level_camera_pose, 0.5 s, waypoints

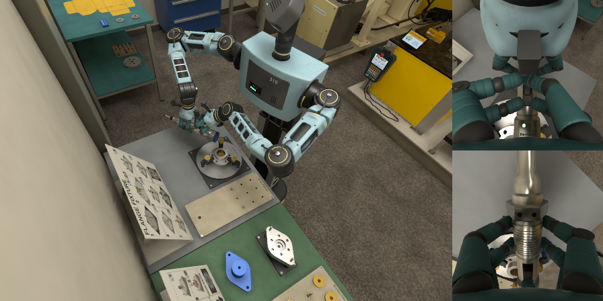R -128 966 845, -1 100 0, 42 0 91, 30, tips 18 -23 130, 19 23 130, -19 23 130, -19 -24 130. L -80 919 823, -65 69 30, 42 0 91, 0, tips 1 0 132, 19 -13 105, -19 -12 105, -19 12 105. Base. Camera 1079, 4 81 59, 100 -5 0
R468741461499600500542500591030t500500500i500500500m500500500r500500500 L480730456435569530542500591000t500500500i500500500m500500500r500500500 B500500500

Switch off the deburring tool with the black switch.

R468741461500600500542500591015t499522492i501466484m501466482r501536481 L478732456
